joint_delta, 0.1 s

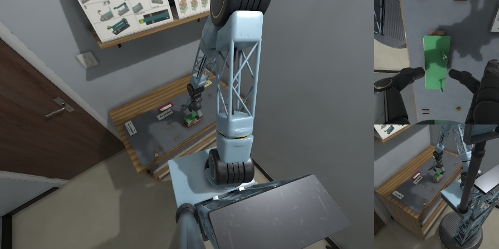R joints 12 35 9 131 -21 16 -2, 538 -27 918, 0 0 -100, 95 31 0, 54, tips 0 -39 162, 30 120 161, 0 38 165, -30 119 162. Torso joints 602. Base. Camera 4 184 1736, 48 -14 -87, -28 -96 0

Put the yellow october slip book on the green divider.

R523468514479543553521501t500499501i500503497m500499499r500505495 B500500500
